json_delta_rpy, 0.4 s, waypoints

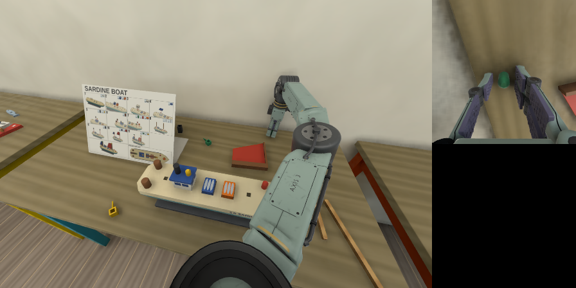R 909 -137 823, 0 0 -100, -98 20 0, 36. Base. Head 12 44. Camera 236 17 1334, 70 15 -70, 21 -98 0

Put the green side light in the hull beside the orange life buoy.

{"arm": {"position": {"x": -0.1, "y": 0.1, "z": 0.1}, "rotation": {"roll": 0.0, "pitch": -0.1, "yaw": 0.0}, "grip": 0.00}, "base": {"forward": 0.1, "left": 0.1, "turn_left": 0.0}}
